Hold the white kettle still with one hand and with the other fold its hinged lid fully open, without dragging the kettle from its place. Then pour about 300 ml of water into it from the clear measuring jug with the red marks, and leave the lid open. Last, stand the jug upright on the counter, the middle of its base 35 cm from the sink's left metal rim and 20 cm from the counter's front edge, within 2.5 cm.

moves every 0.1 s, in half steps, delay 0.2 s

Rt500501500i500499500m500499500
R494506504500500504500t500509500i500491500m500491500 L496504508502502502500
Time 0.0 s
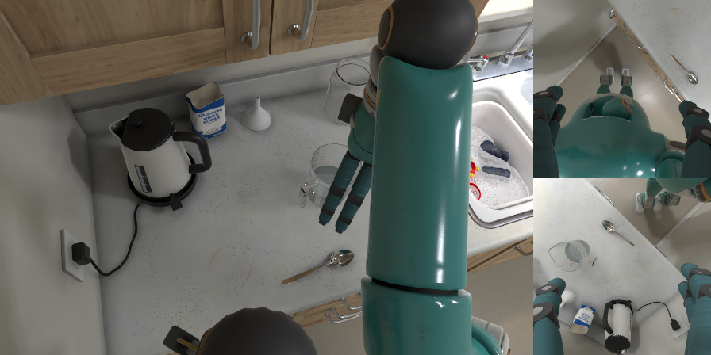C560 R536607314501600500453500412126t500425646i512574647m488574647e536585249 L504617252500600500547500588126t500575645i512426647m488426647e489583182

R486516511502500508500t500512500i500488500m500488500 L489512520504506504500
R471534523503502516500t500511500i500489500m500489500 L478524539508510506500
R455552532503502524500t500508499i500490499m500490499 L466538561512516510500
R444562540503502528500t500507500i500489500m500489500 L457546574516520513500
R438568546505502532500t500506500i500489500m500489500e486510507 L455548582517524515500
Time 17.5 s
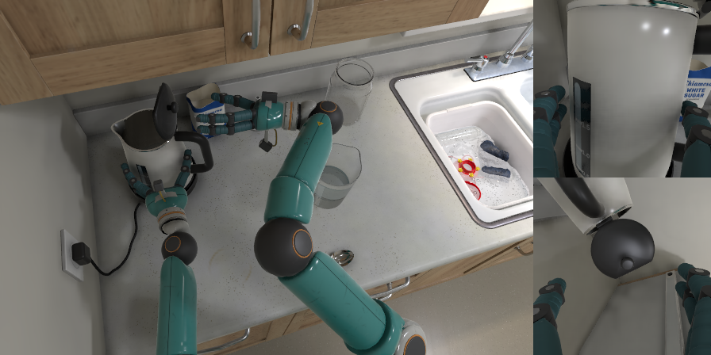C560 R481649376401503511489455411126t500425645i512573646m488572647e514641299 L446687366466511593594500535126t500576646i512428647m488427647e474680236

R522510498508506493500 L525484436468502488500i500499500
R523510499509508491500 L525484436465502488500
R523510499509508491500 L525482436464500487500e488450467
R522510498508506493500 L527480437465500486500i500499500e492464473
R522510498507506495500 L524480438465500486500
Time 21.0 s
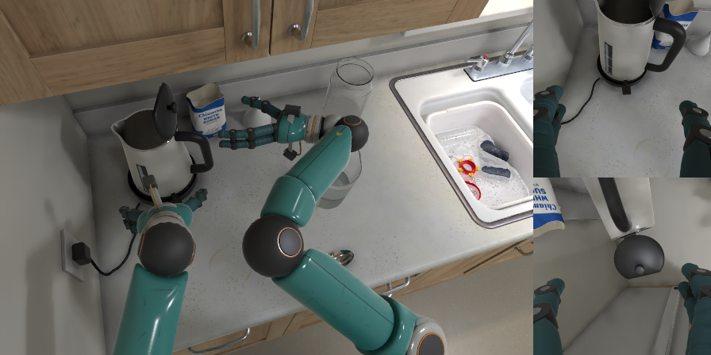C560 R494654375404514525472473408126t500424645i512574646m488573646e510632298 L461658328477574563594500534126t500576646i512426647m488426647e470637219

R497500501e507476504 L500466500e512464499
Re505480503 L500472500e512472502
R500496500e505480503 L500472500e512474502
Re505484503 L497482501498500499500e512480502
R500498500 L497490501
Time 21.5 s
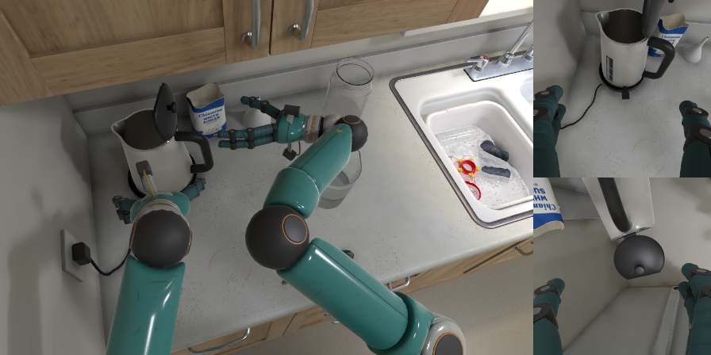C560 R493654375404514525472473408126t500424645i512574646m488573646e512626299 L461649328476573564594500534126t500576646i512426647m488426647e474628219

R500498500500500500500e504492502 Le504496502
L497506501
hold
hold
hold
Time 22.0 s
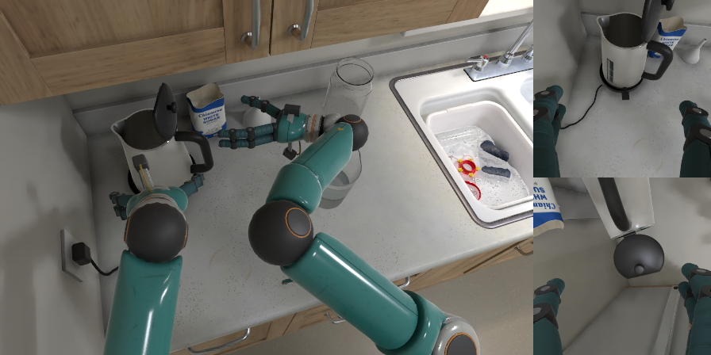C560 R493654375404514525472473408126t500424645i512574646m488573646e512624299 L460649328477574563594500534126t500576646i512426647m488426647e474627220

hold
R515502497501502498500e512486504 L500488491
R533508493504504497500e520470504 L501474480
R555516486505506496500e530458507 L502458467498498499500
R573520482506508492500e545446513 L503440456
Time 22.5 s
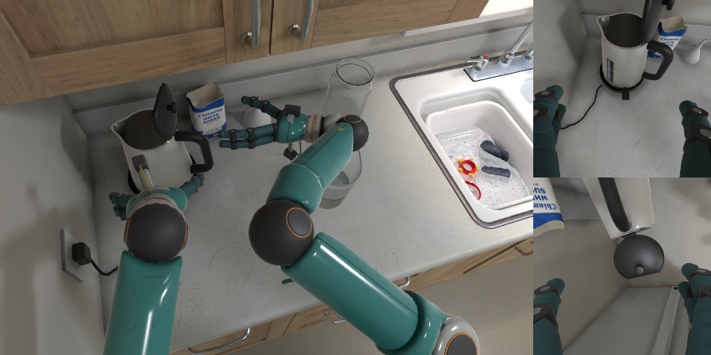C560 R497655374405515526471474408126t500424645i512574646m488573646e514621300 L460646326477574563594500534126t500576646i512426647m488426647e473626218

R587528481506510489500e556444518 L502438449
R593528479506510489500e566442521 L502430445
R595530478506510489500e568448525 L502430445498500499500
R596532476507512488500e557468528 L502430445498498499500
R595530478507512488500e555476529 L502428445498498499500
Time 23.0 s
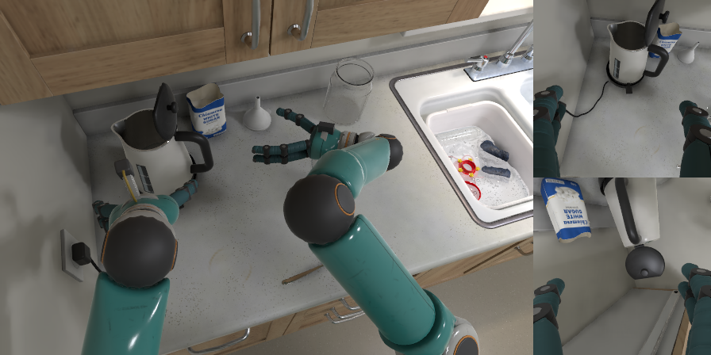C560 R520663369409521535461482410126t500424645i512574646m488573646e530607305 L461629313477575562594500535126t500576646i512426647m488426647e471617208

R594532477506510489500e549490535 L501432444
R594532477506510489500e555494538 L500432445498500499500
R595530478507510488500e561494539 L501430446498498499500
R595530478507510488500e559502543 L502426445498498499500
R593534479506512489500e554516547 L502432445
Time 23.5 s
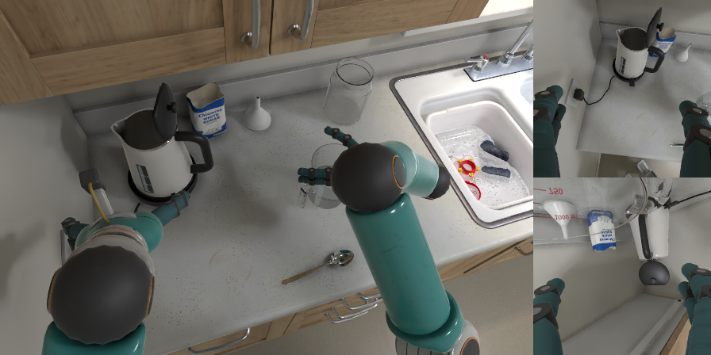C560 R546671362416528546450492414126t500424645i512574646m488573646e545603315 L461610297476576561593500536126t500576646i512426647m488426647e473608200

R577538482505510491500e567510540 L500438448
R561544487506508494500e572510538 L500440453498498499500
R536554492504508497500e559522538 L502454462
R515564497503506499500 L503472477
R499566502502504501500 L498486490
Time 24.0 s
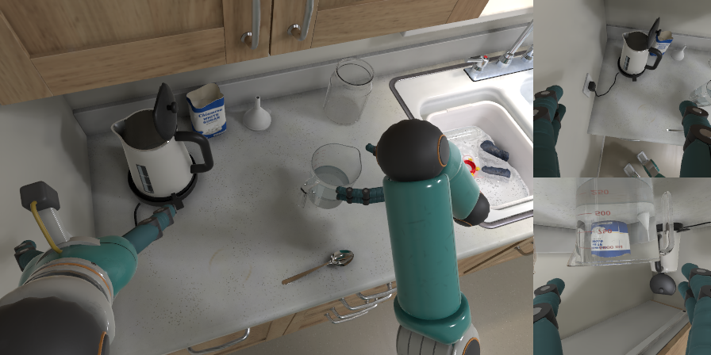C560 R565683358422531554443500418126t500424645i512574646m488573646e562607326 L461594284476576560593500537126t500576646i512426647m488426647e478600195

R495562504502504501500
R496546503502504501500
R497528501
R497514501
hold
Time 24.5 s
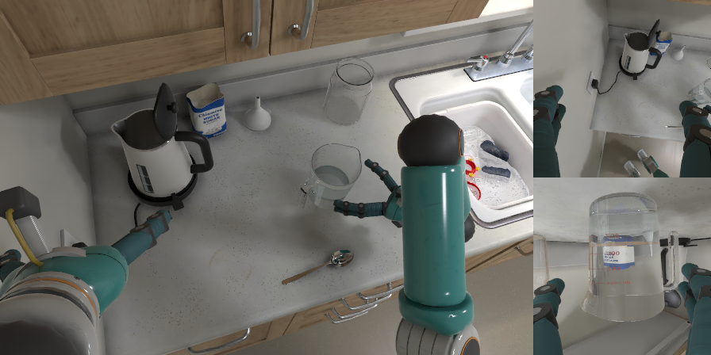C560 R564697358423529557440500420126t500424645i512574646m488573646e572615334 L461592283476576560593500537126t500576646i512426647m488426647e478600194

R500500500
hold
R500500500
R495502502499502502500
R490504506499504502500
R483506511500506500500
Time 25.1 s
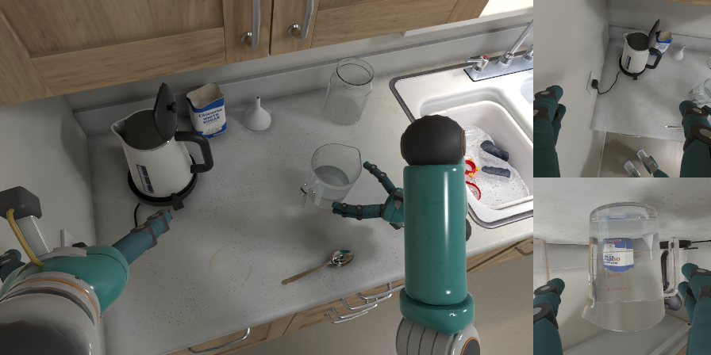C560 R564698358424529558440500420126t500424645i512574646m488573646e572616334 L461592283476576560593500538126t500576646i512426647m488426647e478600194

R476508515500506500500
R471510516500508500500
R468512517500510500500
R470510518500510500500
R474508515500508500500
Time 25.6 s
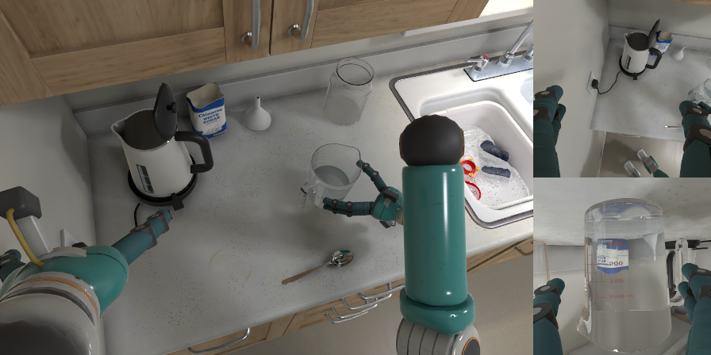C560 R558700362427529562435500424126t500424645i512574646m488573646e570615333 L461592283476576560593500538126t500576646i512426647m488426647e478600194

R480506512500506500500
R487506507
R494502503
hold
hold
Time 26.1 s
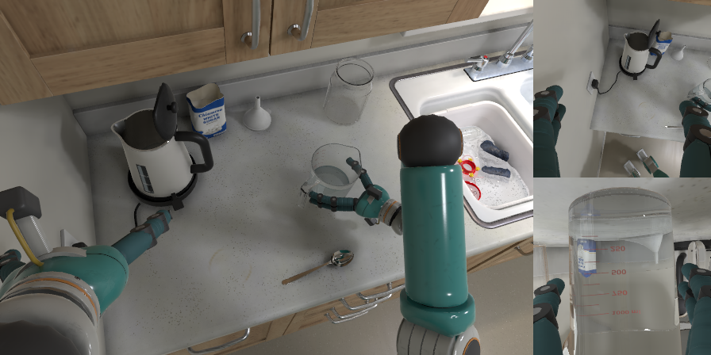C560 R553702365431529566431500427126t500424645i512574646m488573646e569614333 L461592283476576560593500538126t500576646i512426647m488426647e478600194

hold
Rt500506500i500494500m500495500
hold
Rt500506500i500495500m500495500
Rt500504500i500495500m500495500
Rt500504500i500495500m500495500
Ri500495500m500495500
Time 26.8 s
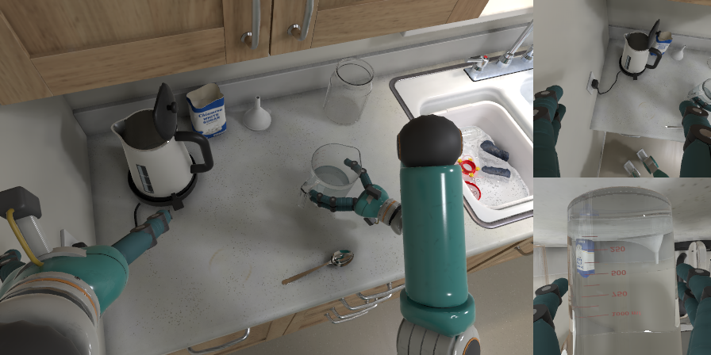C560 R553702365430529566431500427118t500431645i512567647m488567647e569614333 L461592283476576560593500538126t500576646i512426647m488426647e478600194

Rt500498500i500495500m500496500
Ri500495500m500495500
Ri500495500m500501500
Rt500508502i500496501m500496501
Rt500521503i500489502m500488502
Rt500532503i500480502m500478502
